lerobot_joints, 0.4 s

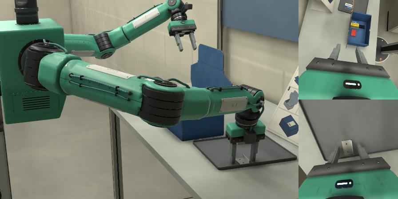R joints 77 54 -89 83 92 -74 -57, 651 -365 18, 2 18 -98, 100 -9 1, 57. L joints 76 37 -47 73 100 -97 -53, 706 222 280, 2 -61 -79, -100 -1 -2, 50. Torso joints 633. Base. Camera -36 -1608 602, 28 92 -27, 95 -30 -3
{"right_j1.pos": 77.5, "right_j2.pos": 54.3, "right_j3.pos": -88.5, "right_j4.pos": 83.3, "right_j5.pos": 92.0, "right_j6.pos": -74.2, "right_j7.pos": -57.4, "right_grip.pos": 52, "left_j1.pos": 76.1, "left_j2.pos": 36.6, "left_j3.pos": -46.6, "left_j4.pos": 72.9, "left_j5.pos": 99.6, "left_j6.pos": -97.3, "left_j7.pos": -53.2, "left_grip.pos": 46, "t1.pos": 632.6, "forward.pos": 0.0, "left.pos": 0.0, "turn_left.pos": 0.0}

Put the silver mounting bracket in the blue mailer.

{"right_j1.pos": 77.1, "right_j2.pos": 54.1, "right_j3.pos": -88.6, "right_j4.pos": 82.9, "right_j5.pos": 91.9, "right_j6.pos": -73.9, "right_j7.pos": -57.6, "right_grip.pos": 15, "left_j1.pos": 76.1, "left_j2.pos": 36.5, "left_j3.pos": -46.6, "left_j4.pos": 72.7, "left_j5.pos": 99.6, "left_j6.pos": -97.3, "left_j7.pos": -53.2, "left_grip.pos": 46, "t1.pos": 632.2, "forward.pos": 0.1, "left.pos": -0.1, "turn_left.pos": 0.0}
